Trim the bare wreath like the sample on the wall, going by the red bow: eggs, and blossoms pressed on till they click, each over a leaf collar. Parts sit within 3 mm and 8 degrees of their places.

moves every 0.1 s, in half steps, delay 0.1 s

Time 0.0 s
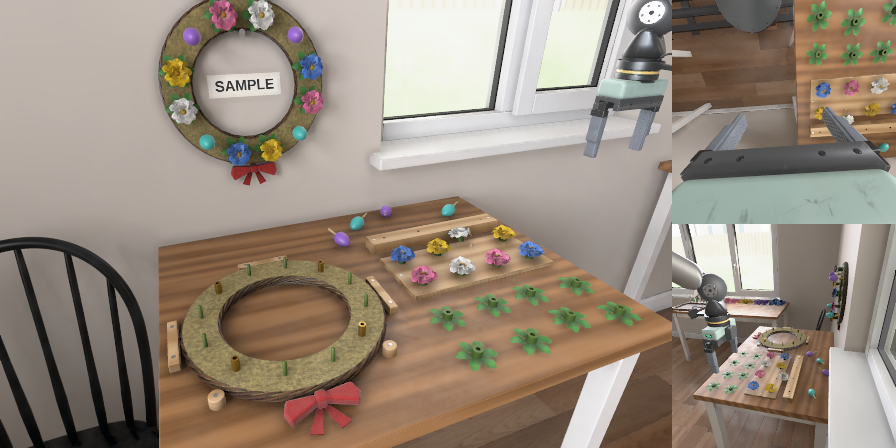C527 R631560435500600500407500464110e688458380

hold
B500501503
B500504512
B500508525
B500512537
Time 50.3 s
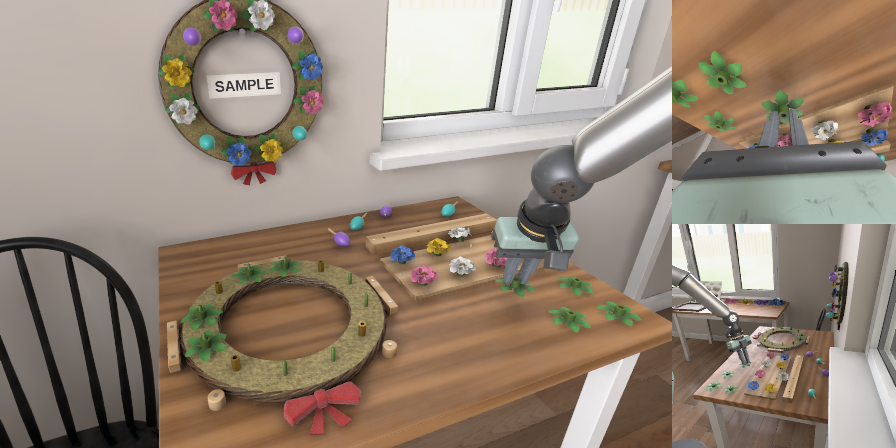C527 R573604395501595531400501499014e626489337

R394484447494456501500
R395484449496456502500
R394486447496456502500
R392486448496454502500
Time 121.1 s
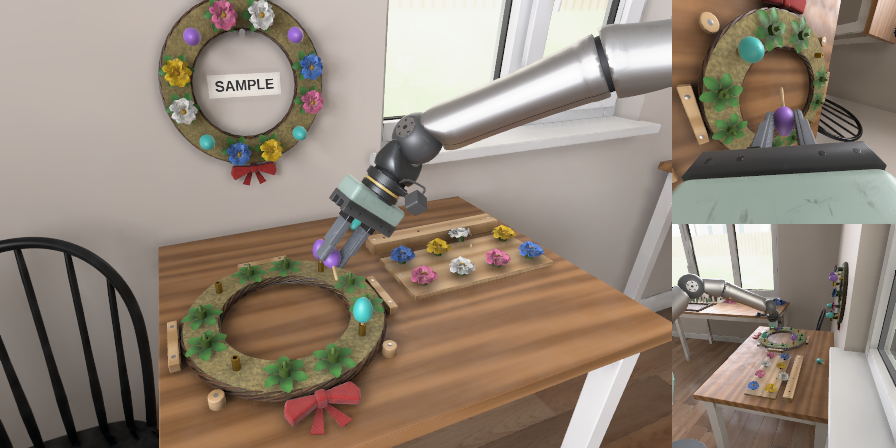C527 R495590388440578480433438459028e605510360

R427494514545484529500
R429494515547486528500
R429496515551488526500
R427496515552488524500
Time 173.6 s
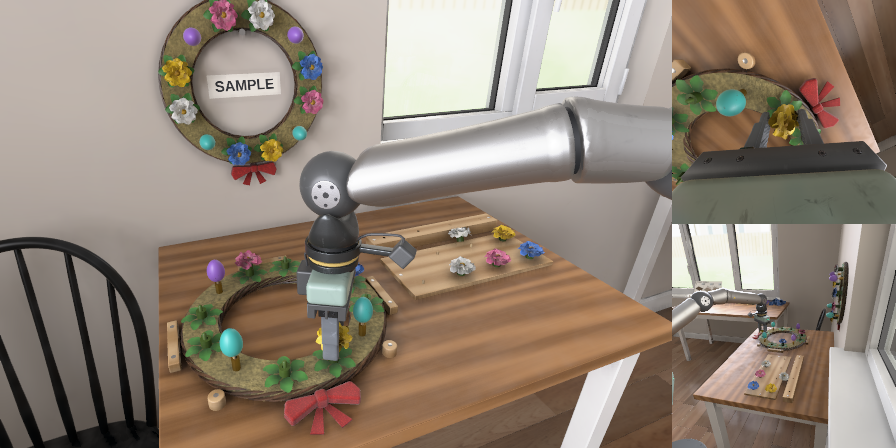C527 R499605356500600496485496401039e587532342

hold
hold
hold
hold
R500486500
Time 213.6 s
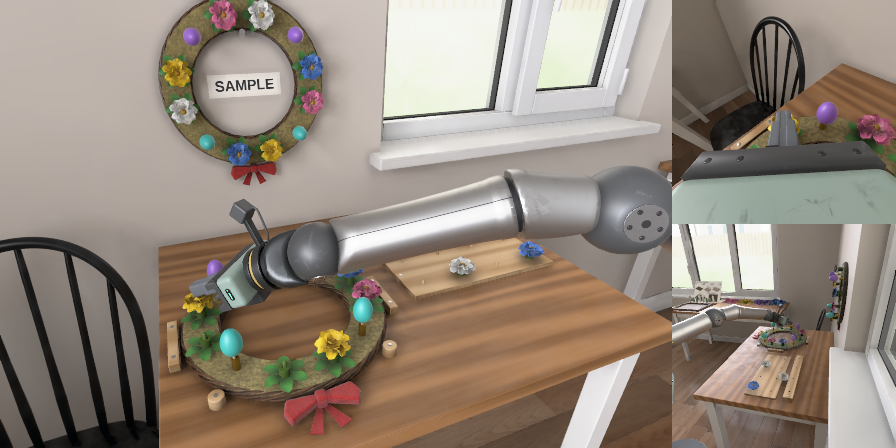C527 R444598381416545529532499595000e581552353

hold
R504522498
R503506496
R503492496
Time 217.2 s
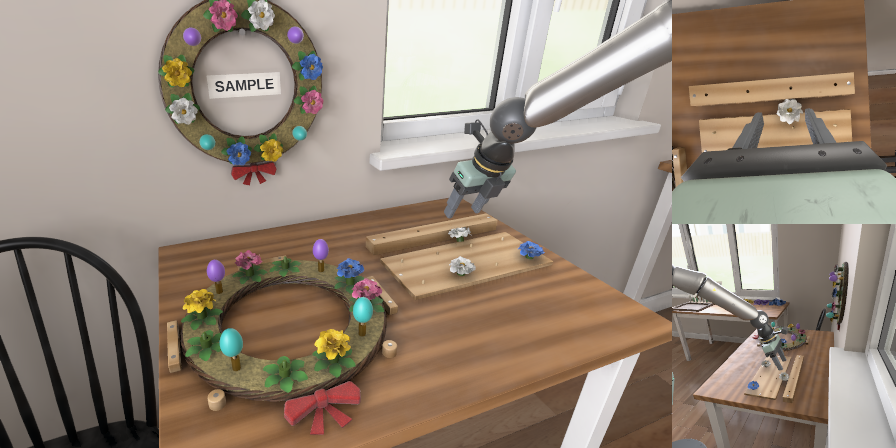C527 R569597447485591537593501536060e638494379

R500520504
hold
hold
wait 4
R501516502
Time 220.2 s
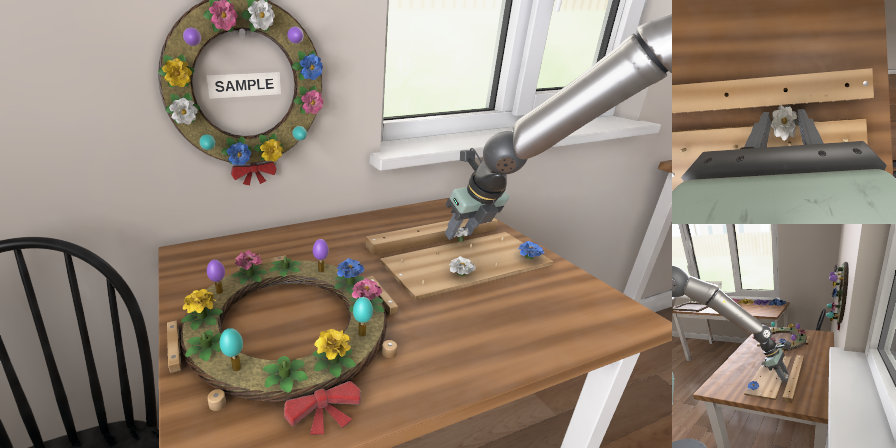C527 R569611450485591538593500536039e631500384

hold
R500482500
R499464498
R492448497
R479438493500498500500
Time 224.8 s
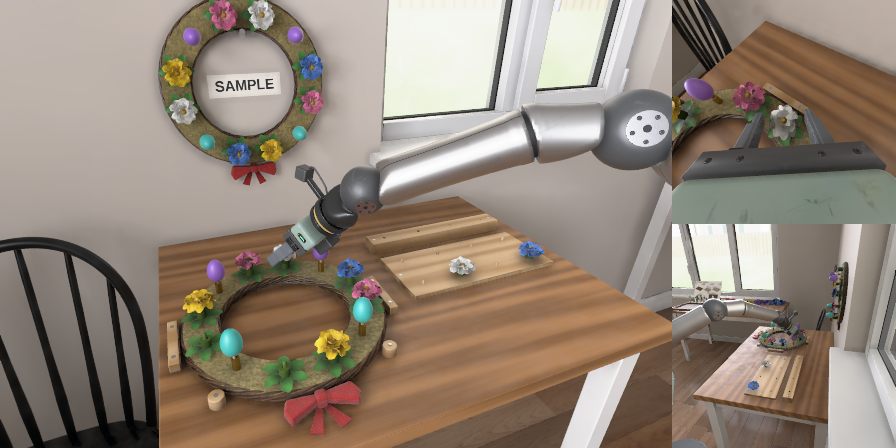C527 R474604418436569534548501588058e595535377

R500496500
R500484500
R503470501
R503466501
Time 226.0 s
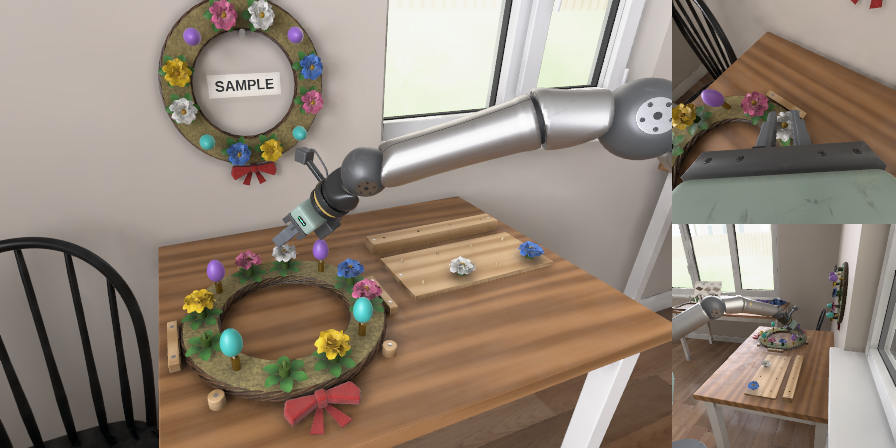C527 R474597418436569534548501588009e596532377

hold
hold
R500502500
R500508500
R500514500
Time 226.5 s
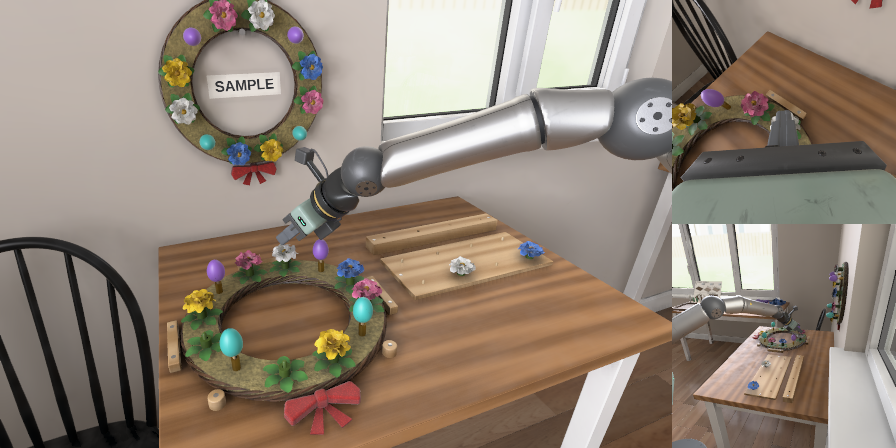C527 R474597418436569534548501588000e596532377

R500518500
R500518500
R502522499
R503528501
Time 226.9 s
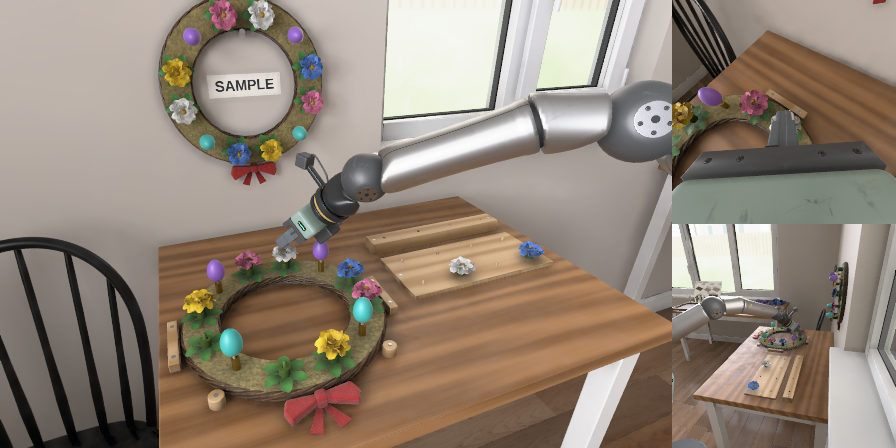C527 R474599418435568534548501588000e596533377

R504528500
R504524498
R504512498
R504498498
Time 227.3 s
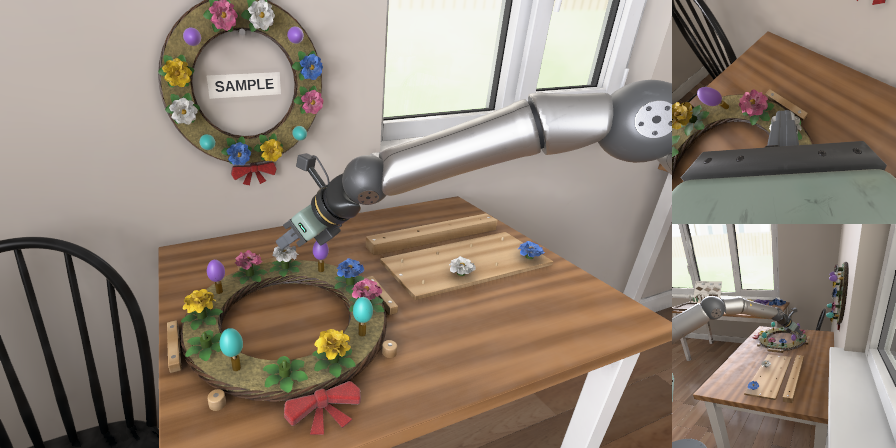C527 R474599418435568534548501588000e596533377

R503484501
R500476500
R500482500
hold
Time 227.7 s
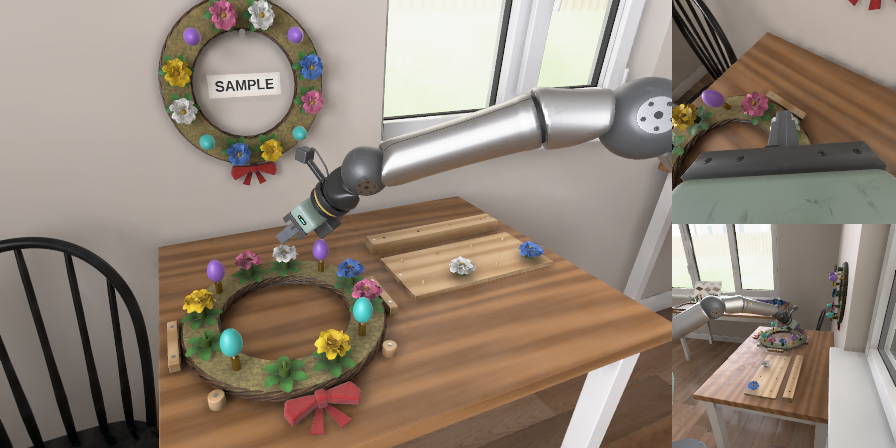C527 R474596418436569534548501588000e596532377

hold
hold
R518486500498502501540
R538474499496504500540
R568470502482508500540
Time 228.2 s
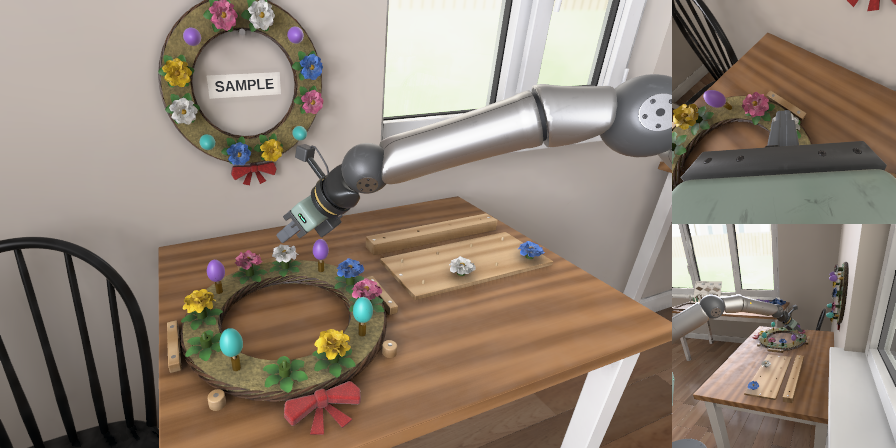C527 R476595418437569534549502587000e598529377

R593480508468516498532
R609484514461522497500
R613490512458526496500
R616494515454528493500
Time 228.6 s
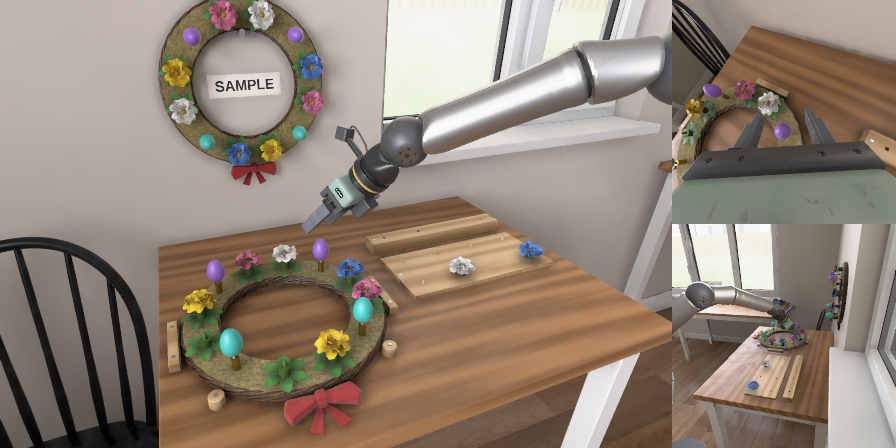C527 R498589420441577525560521577060e617511384

R616496515454530492500
R616500515454532489500
R615500513454532489500
R616500515455534486500e570474519
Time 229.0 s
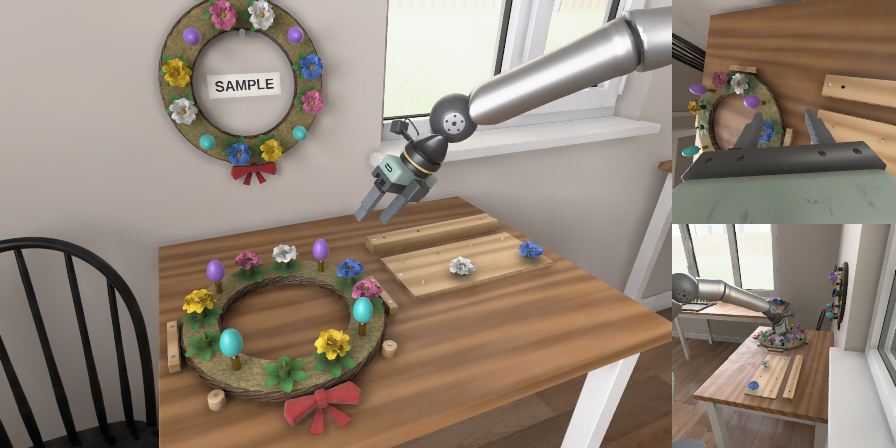C527 R523588422450586510577539550060e635503391

R616502515456534483500e563476511
R614504511458534483500
R616504515459536480500
R616504515463536478500
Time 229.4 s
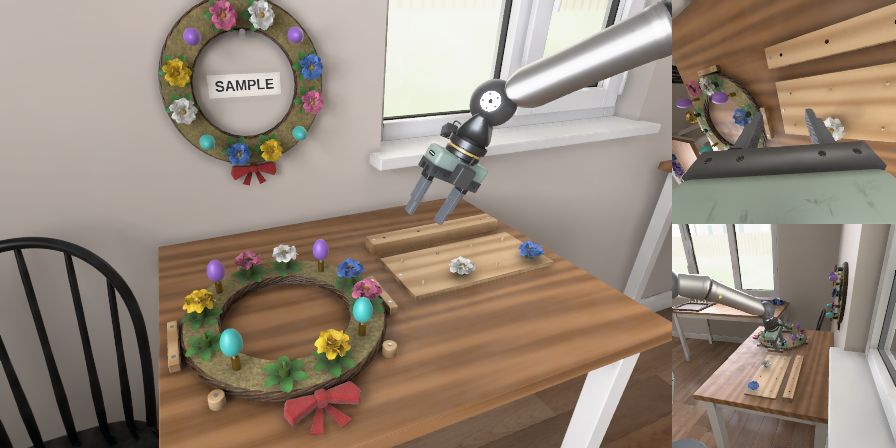C527 R549589425460592494590540515060e648498393

R617506516464536477500
R619508515465538475500
R619510515467536474500
R616514515469534473500
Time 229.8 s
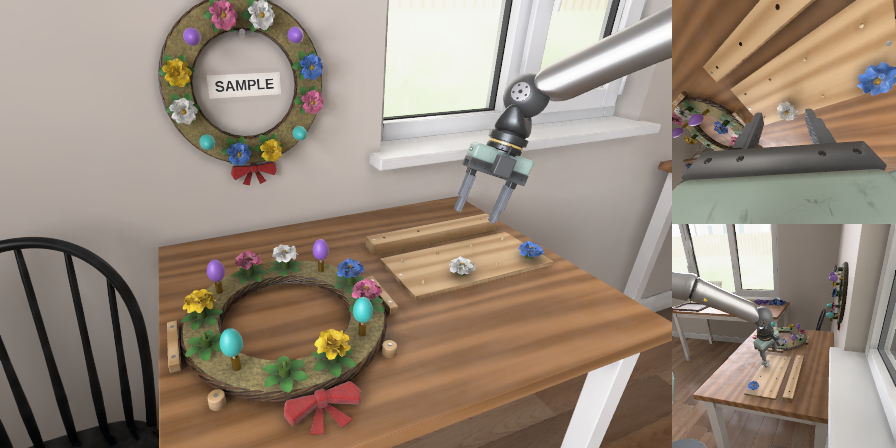C527 R571590428471594481595526483060e655496392

R613518514473532473500
R599524512481524478500
R580530508487516486500
R546536502494508492500
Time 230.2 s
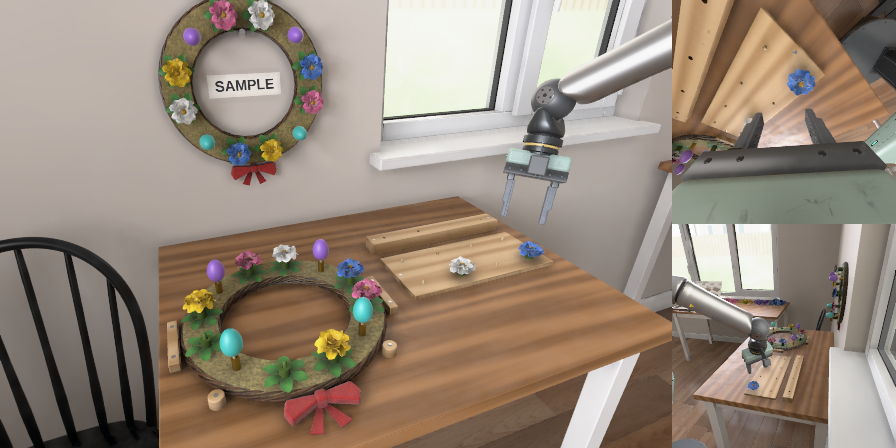C527 R597594431482593468590503457060e663495393

R516534497
R501520497
hold
hold
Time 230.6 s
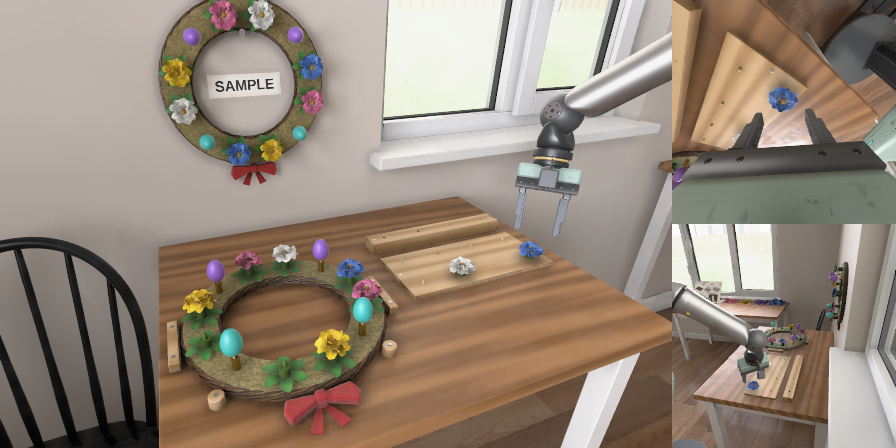C527 R601600430483593467589500455060e663496395

hold
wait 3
R496516497
R496532495
R496540493
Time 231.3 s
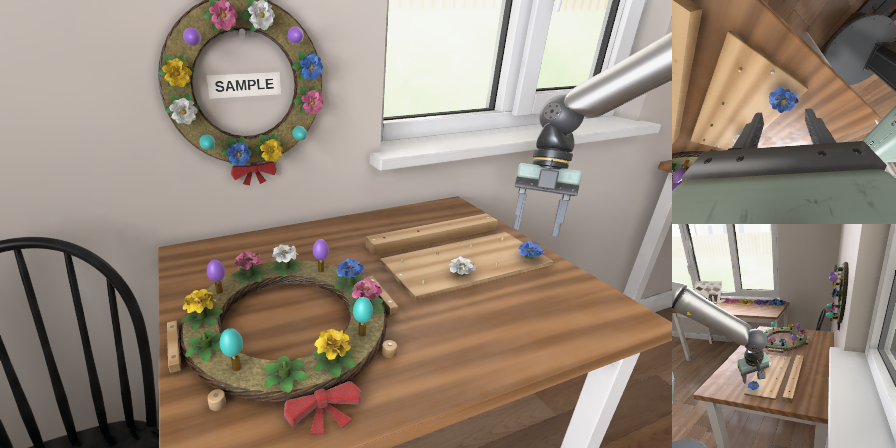C527 R601601430483593467590500455060e662497395

R498538492
R497534495
R498526496
R499514498
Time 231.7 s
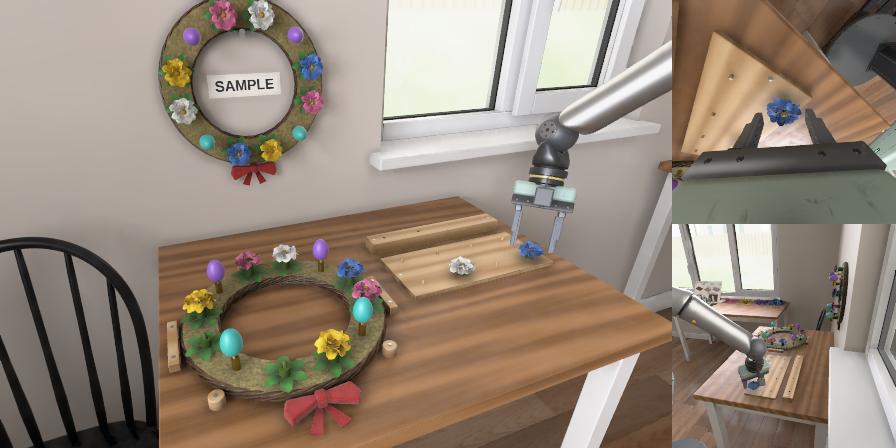C527 R600610429484593467590500456060e661500399

hold
hold
R500500500500500500479
hold
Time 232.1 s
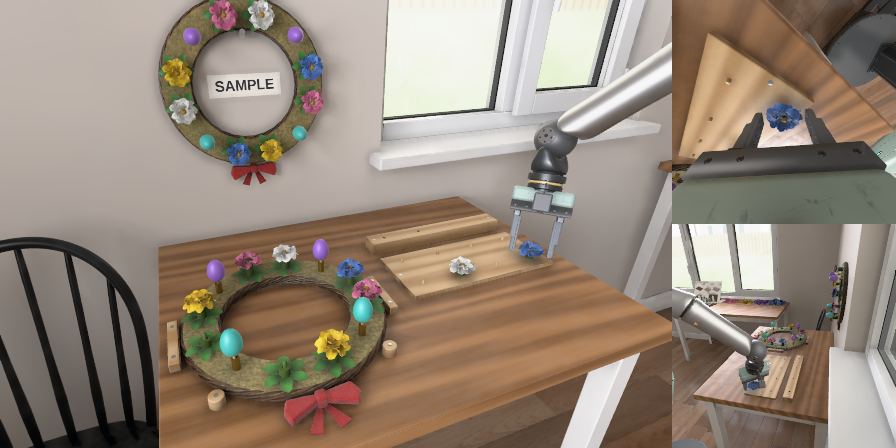C527 R600611428484593467590500455060e661500399

hold
hold
hold
hold
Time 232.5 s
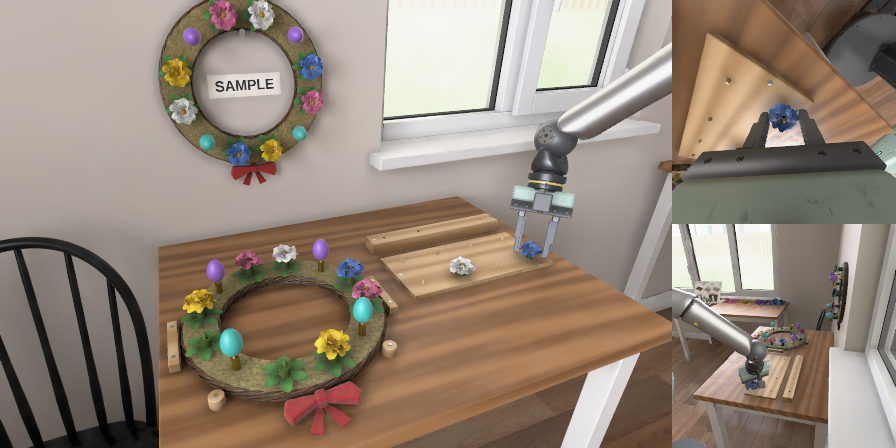C527 R600611428484593467590500455041e661500399

hold
hold
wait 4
R500482500
R497464499
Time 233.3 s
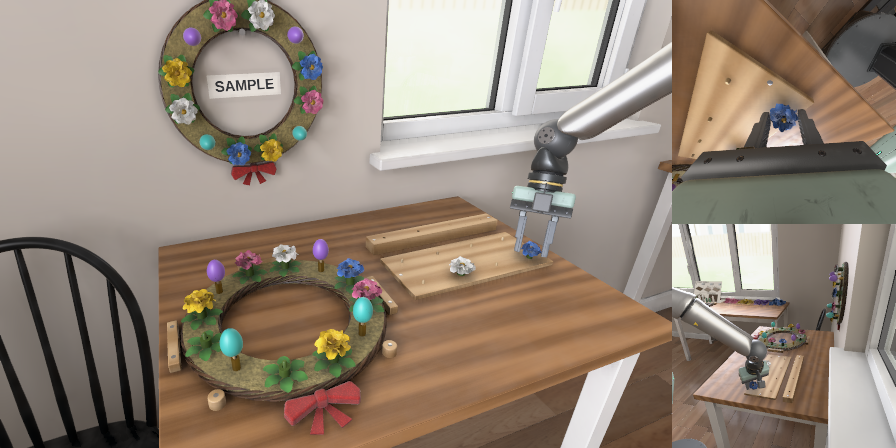C527 R600610428484593467590500455039e661500399

R489448492
R477442485500502500500
R452438466499508498500
R426442449499514498500
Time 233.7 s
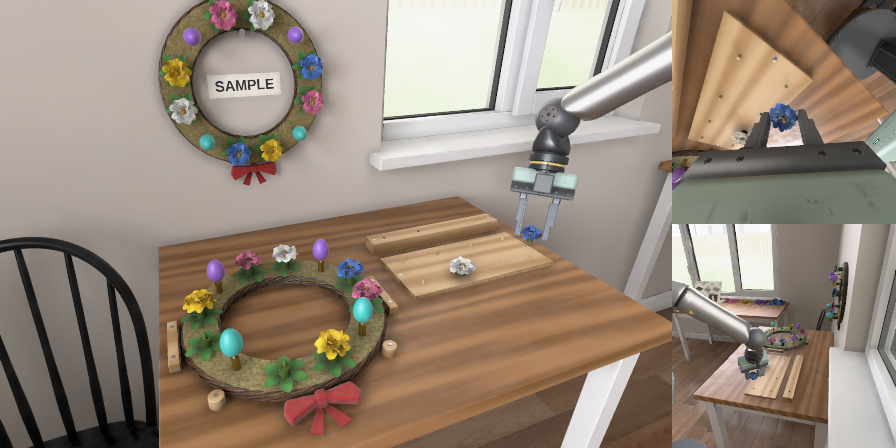C527 R596599426483593467589500454039e661496394

R410452439501518497500
R407464437502522499500
R403472434502524499500
R403476434500524500500
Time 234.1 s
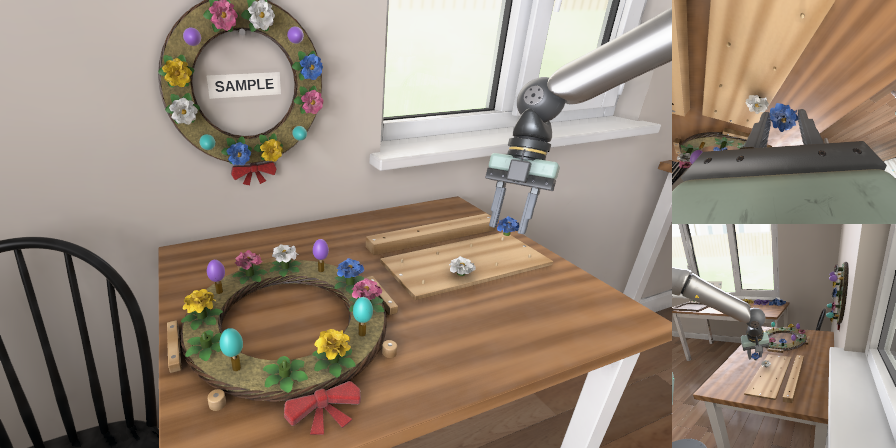C527 R573589411479594471579499439040e652491384

R400482433500524500500
R400486433500524500500
R400490433500524500500
R402492432500524500500
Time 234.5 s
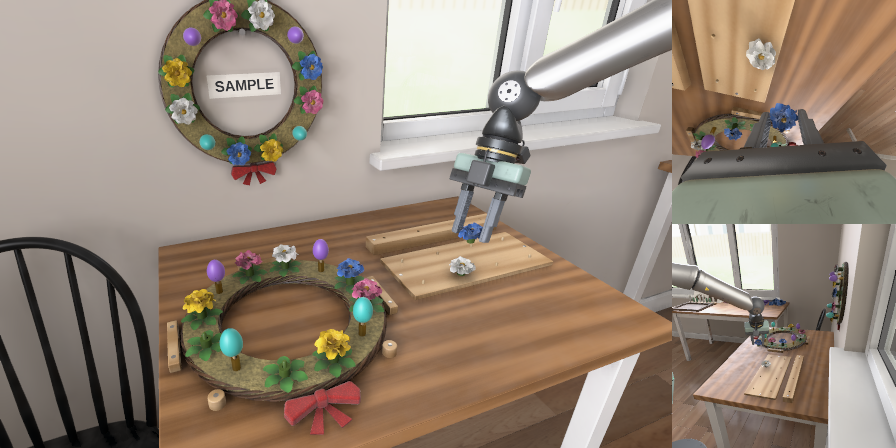C527 R551586396475594476567498426040e641492379

R400494433500526500500
R400496433500526500500
R400500433498524501500
R400502431498524501500
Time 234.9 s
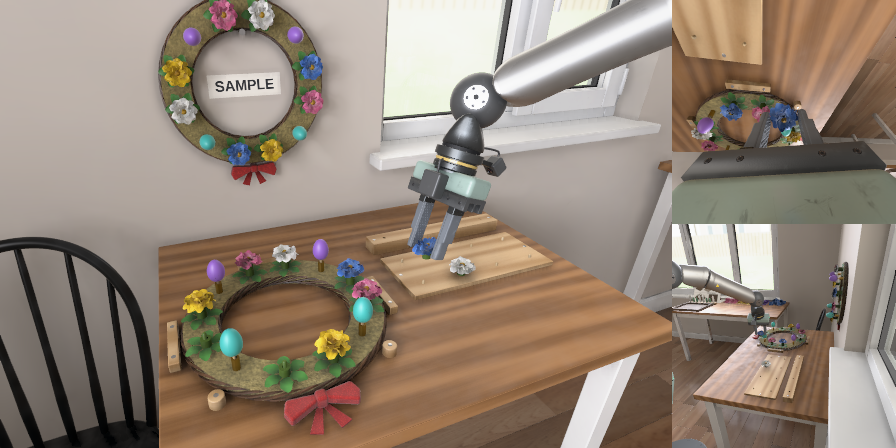C527 R532585383472594480554498416040e631495374

R400506433501524502500
R402508432499524503500
R403512434499524503500
R401516435499522503500
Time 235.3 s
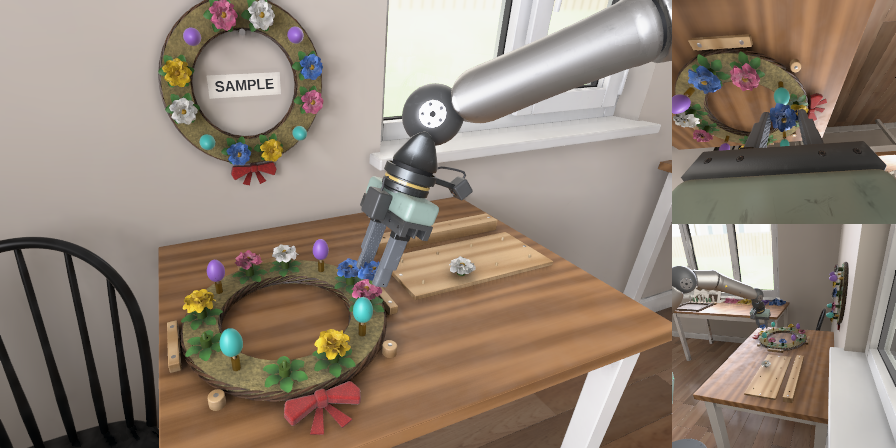C527 R507587367468593485535497406040e612504365

R402522432499520503500
R407528437499520503500
R417538445499516503500
R434544456499510503500
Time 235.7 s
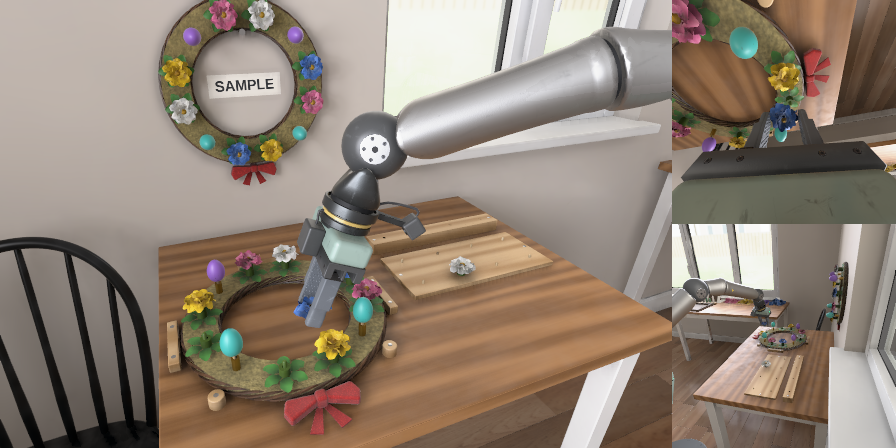C527 R489591354465593489523497403040e599515357

R462544476
R485538492
R497522499
R500508500
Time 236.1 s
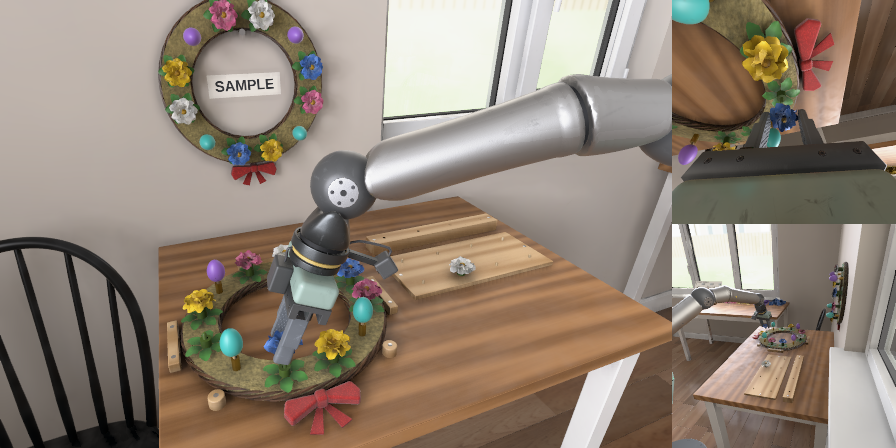C527 R481600349464593490520497402040e591526352

hold
hold
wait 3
R498508501
R499516503
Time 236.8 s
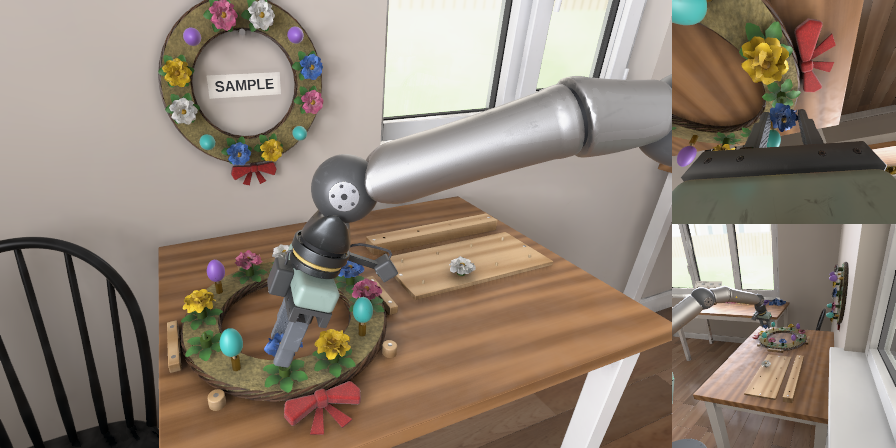C527 R481601350464593490520497402040e591526353

R499522503
R500520500
hold
R500506500
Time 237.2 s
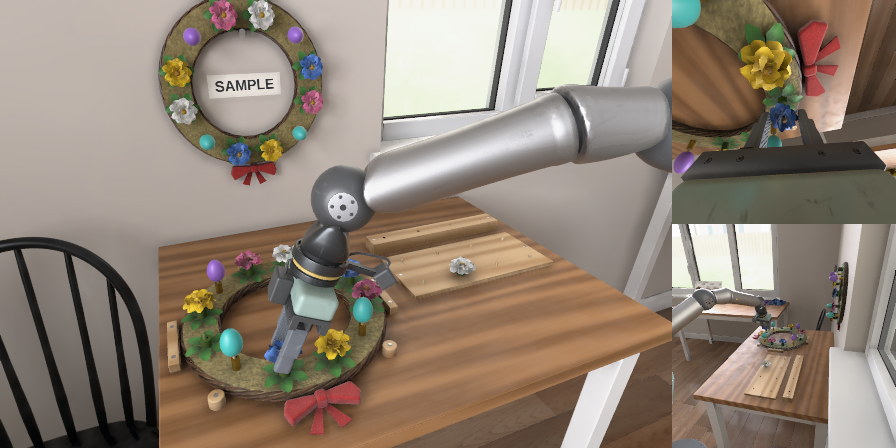C527 R481604350464593490520497402040e590528353

hold
hold
hold
R500500500500500500518
hold
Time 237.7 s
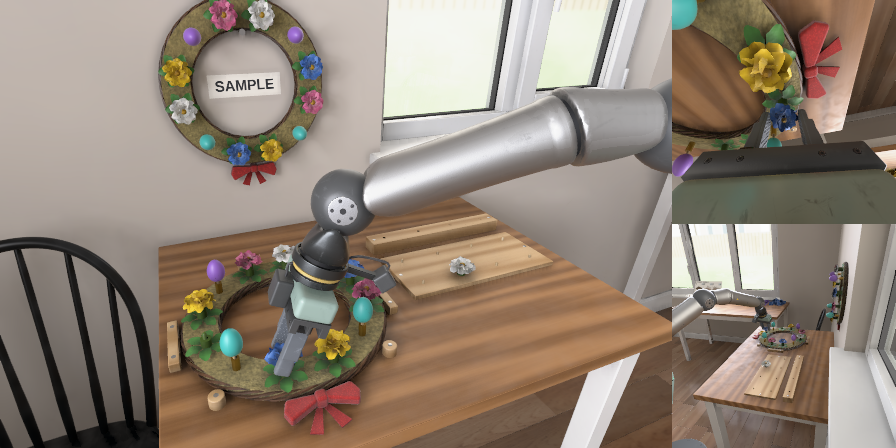C527 R481605350464593490520497402040e590528353

hold
hold
R500490500
R497476499
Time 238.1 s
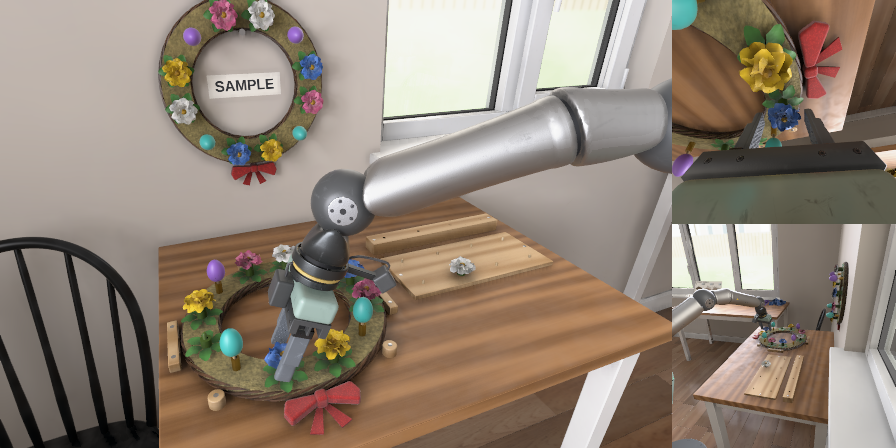C527 R481605350464593490520497402058e590528353

R495466498
R495468498
R497476499
hold
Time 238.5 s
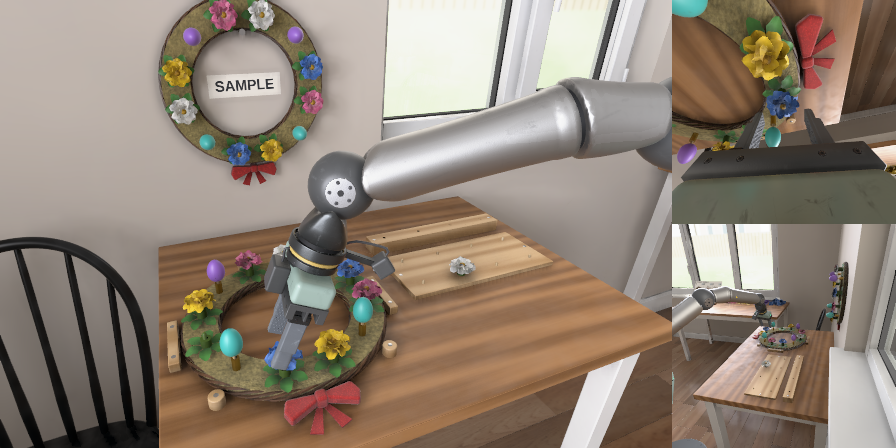C527 R480598350464593490520497402058e590527352

hold
R501502502500500500460
R501500502500500500460
R500500500500500500460
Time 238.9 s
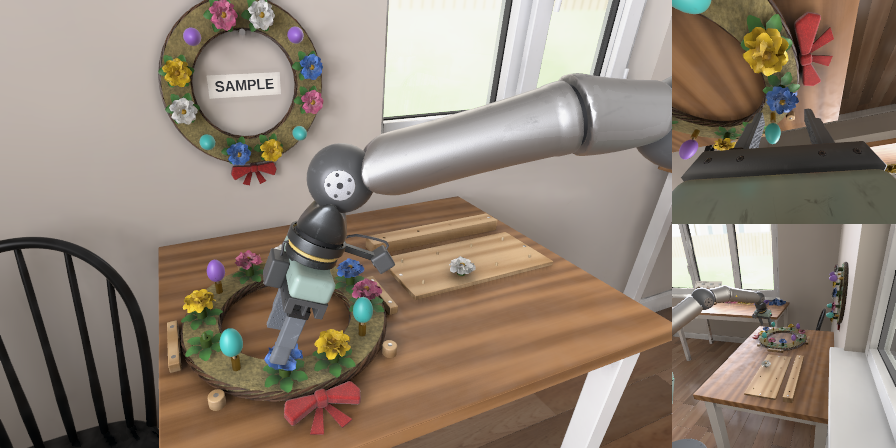C527 R480598350464593490520497402046e590527352

R499500498500500500482
hold
R500506500
R500514500
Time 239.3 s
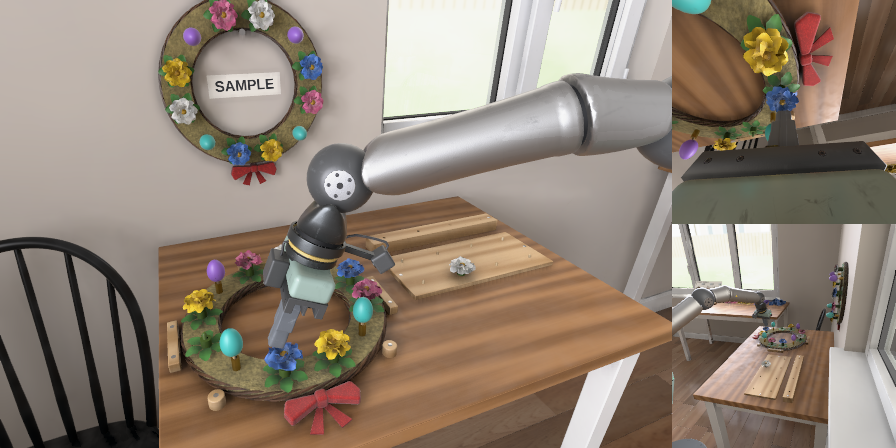C527 R480598350464593490520497402000e590527352

R500518500
R501516502
R501522502
R500526500
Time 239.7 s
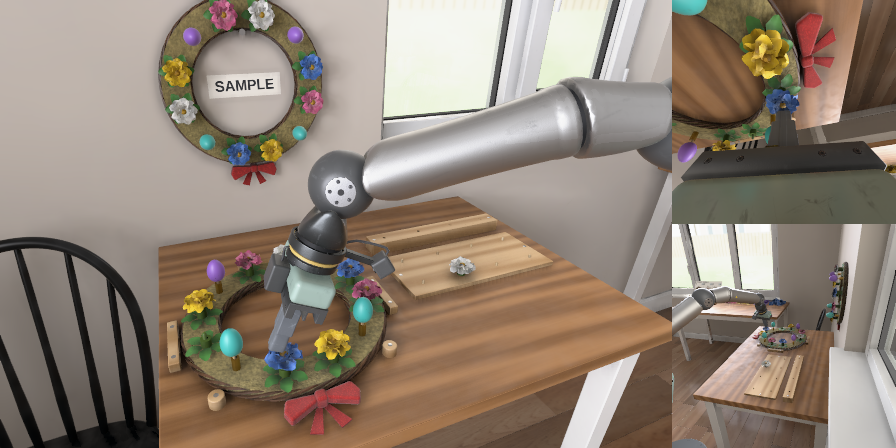C527 R480599350463592490520497402000e590527352

R502526499
R502522499
R502512499
R501498497
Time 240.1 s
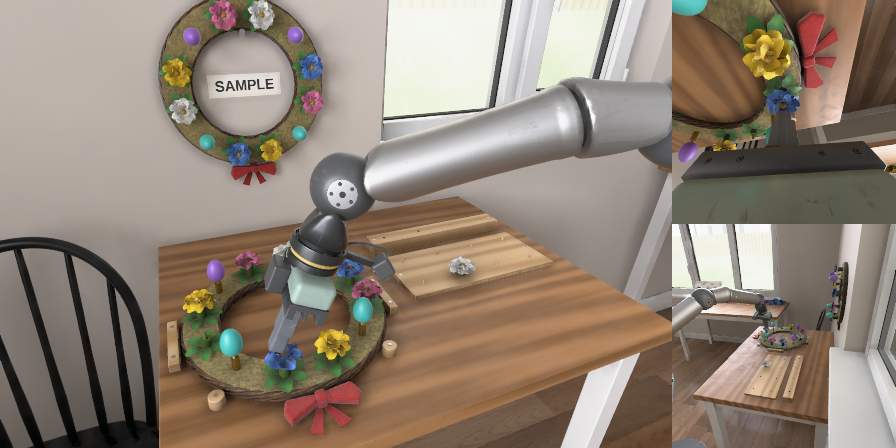C527 R480600350463592490520497402000e590527352

R501486497
R502478499
R500482500
hold
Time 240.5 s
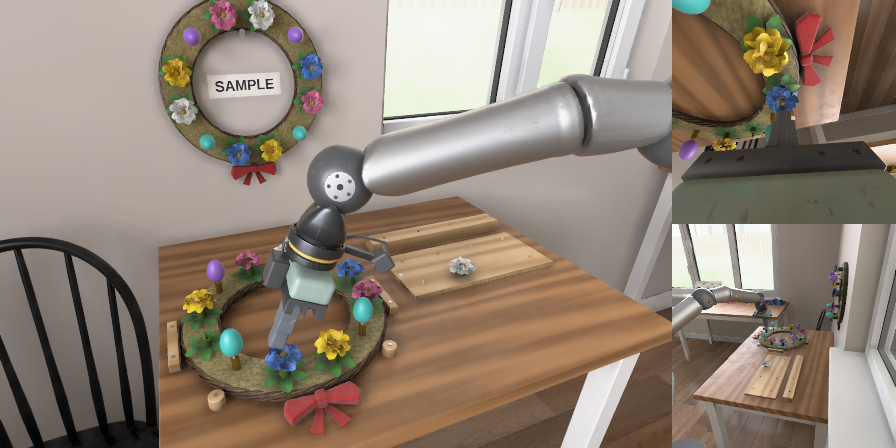C527 R480597350464593490520497402000e591527352

R500500500
hold
R503496501500500500540
R510480506498502501540
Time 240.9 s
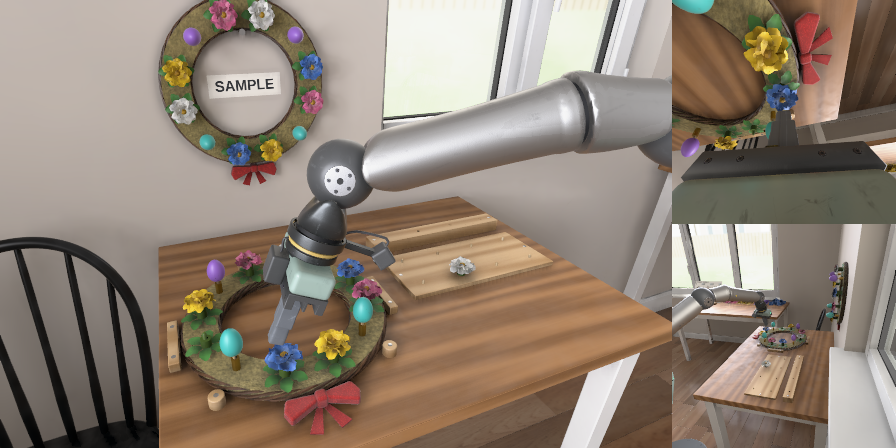C527 R480596350464593490520497402000e591526352

R522464518496506500540
R542458540484518499526
R560462555471530496500
R569468564466538494500
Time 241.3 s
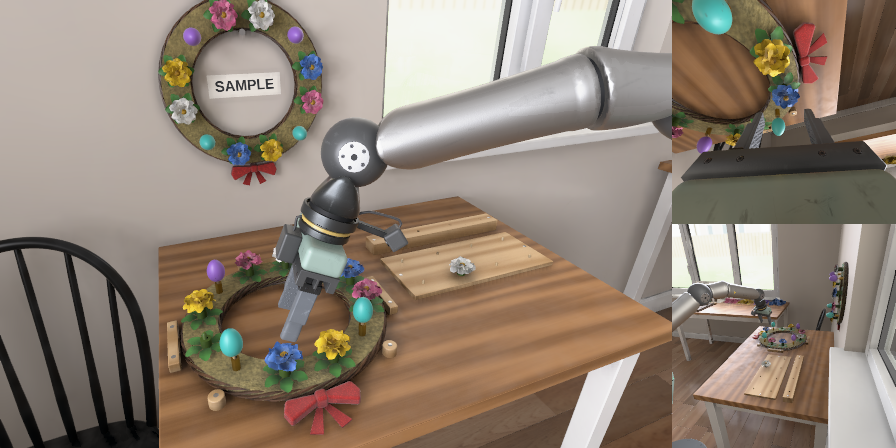C527 R485590354463592487513491401060e596519356

R567478561463542492500
R565486560460542491500
R563488561459540489500
R561490557460540486500
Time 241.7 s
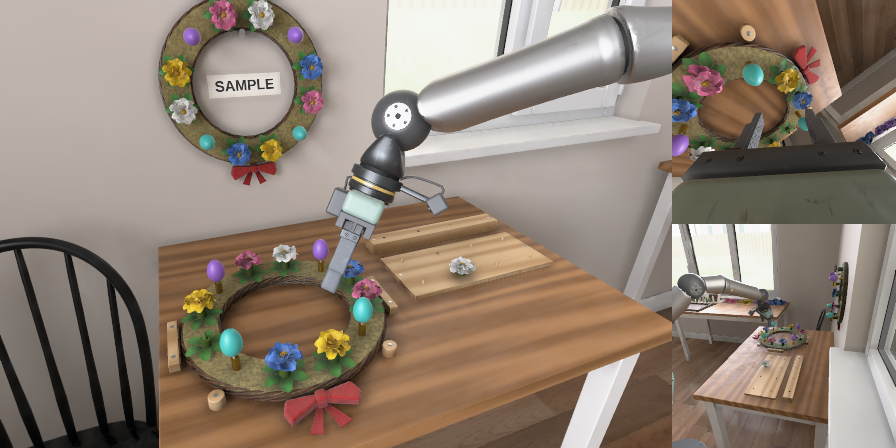C527 R502584369461587471478461410060e612507370

R560494555461538484500
R560494555461538484500
R561496557460538482500
R560496555461536479500
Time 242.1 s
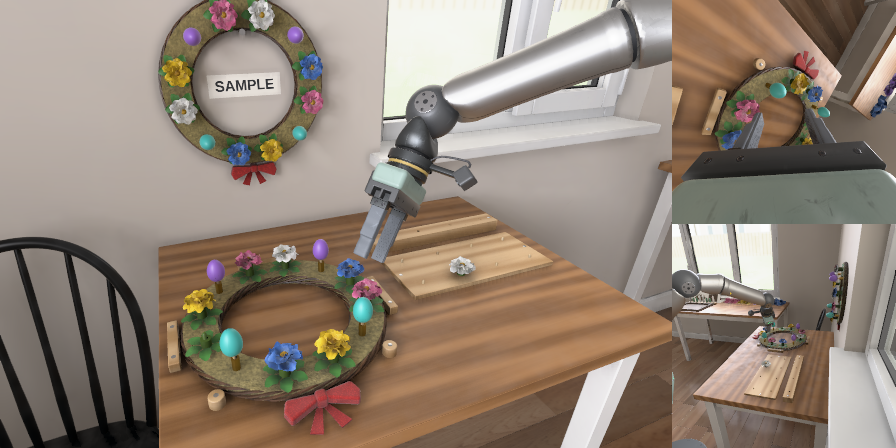C527 R516583381460581458449442437060e621504379

R559498553460534477500
R559502553461532475500
R560502555461532475500
R559502553461532475500
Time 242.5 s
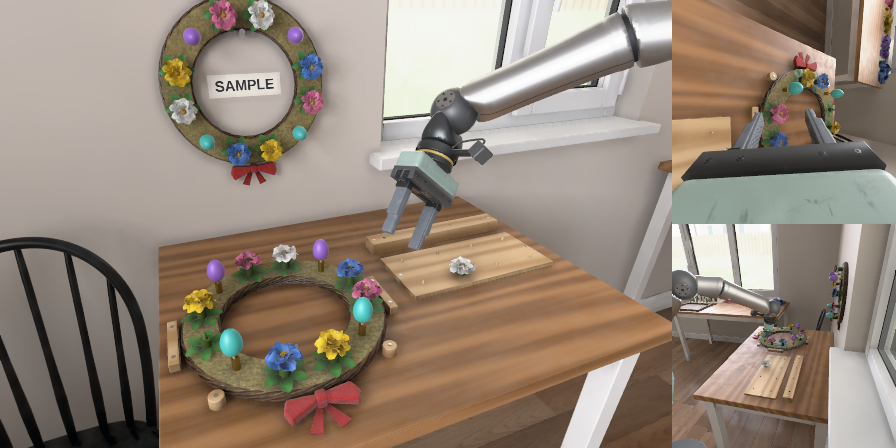C527 R528582392460574446428438467060e625504385

R559504553460530473500
R559508553460528468500
R559510553462528467500
R559512553462526467500
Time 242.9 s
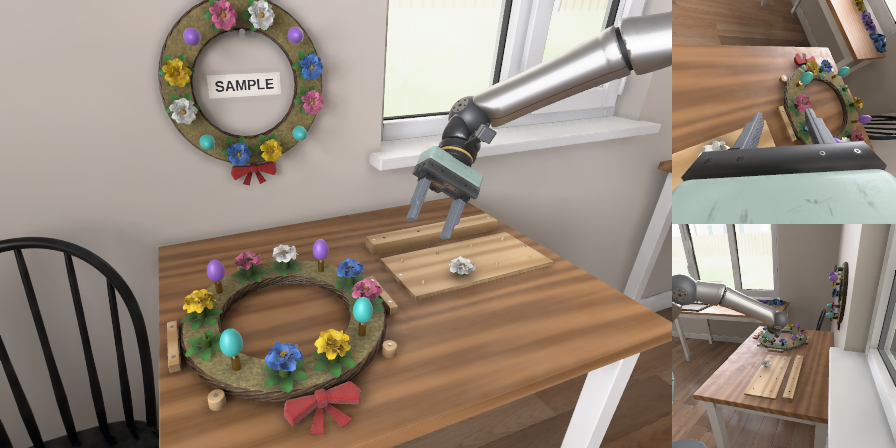C527 R541583403461564434413451504060e630507393

R561516552461524466500
R563524552460522464500
R560530546463520465500
R551548535473516471500
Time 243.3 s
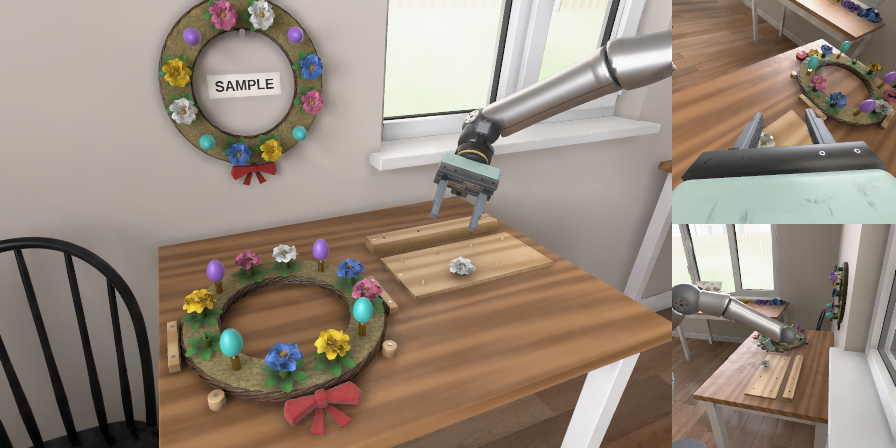C527 R555587415462553424407480532060e632514401

R535560516482510482500
R517554498491504491500
R501540488
R495520489
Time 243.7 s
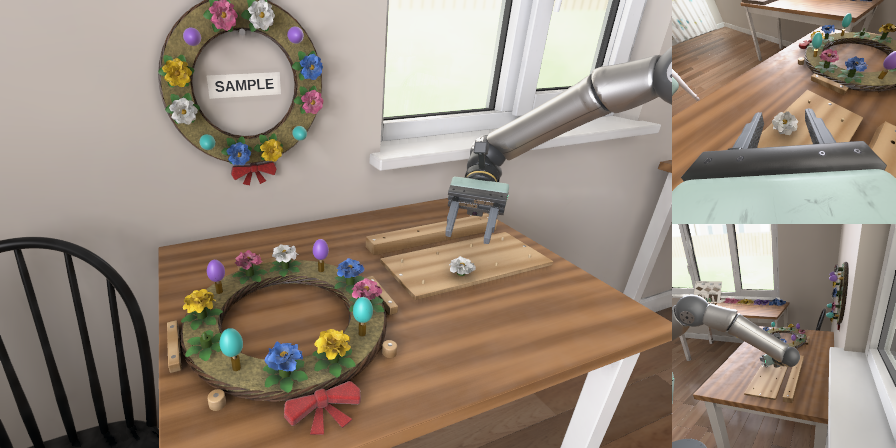C527 R563599419463546419409501542060e632522408

hold
hold
hold
hold
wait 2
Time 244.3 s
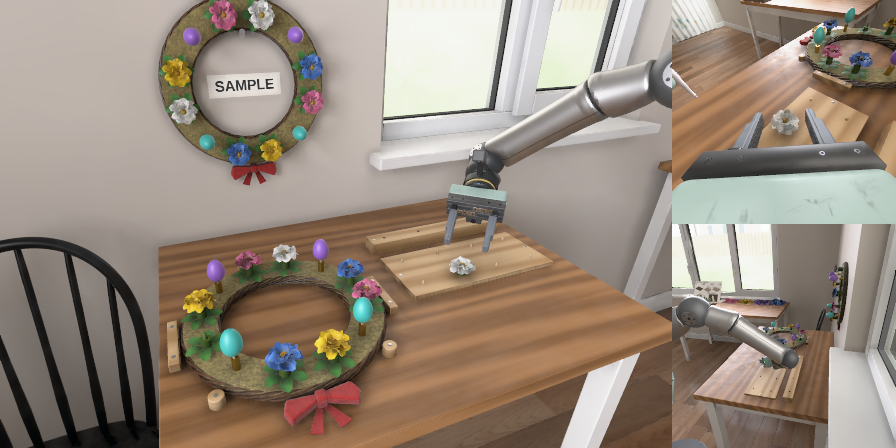C527 R562600418463547420409500542060e632522408

R496514493
R493526486
R493532481
R494530483
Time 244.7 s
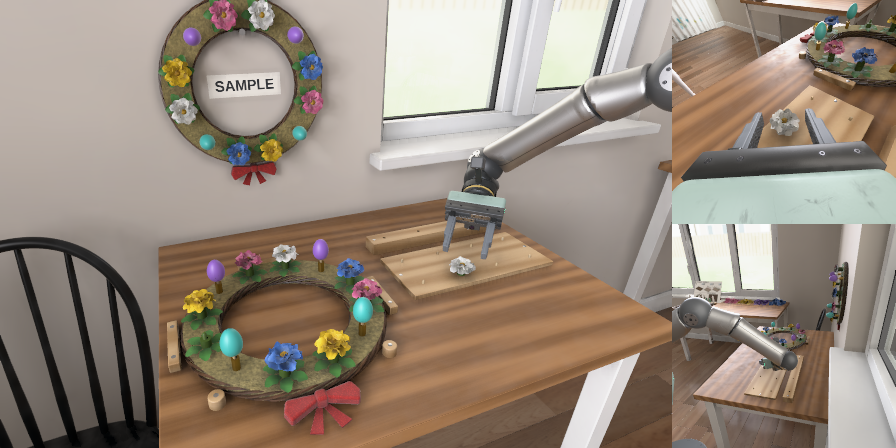C527 R561604416464547419409500541060e631523408

R493528486
R494524487
R496514493
hold
